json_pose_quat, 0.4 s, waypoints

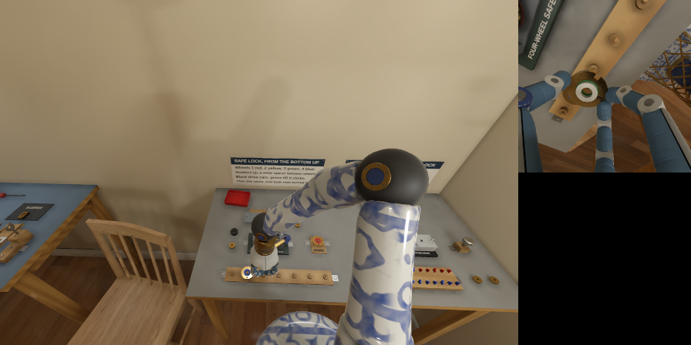R 362 150 87, 0 0 -100, -99 -10 0, 30, tips 0 -51 147, 8 4 146, -8 4 145. Base. Camera 25 154 805, 77 3 -64, 4 -100 0
{"arm": {"position": [0.362, 0.150, 0.087], "rotation": [0.001, 0.743, -0.669, 0.002], "gripper": 0.030, "thumb": [0.000, -0.051, 0.147], "index": [0.008, 0.004, 0.146], "middle": [-0.008, 0.004, 0.145]}, "base": [0.000, 0.000, 0.000]}

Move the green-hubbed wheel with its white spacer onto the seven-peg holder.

{"arm": {"position": [0.360, 0.151, 0.037], "gripper": 0.015, "thumb": [0.000, -0.040, 0.146], "index": [0.004, -0.003, 0.142], "middle": [-0.005, -0.003, 0.142]}}
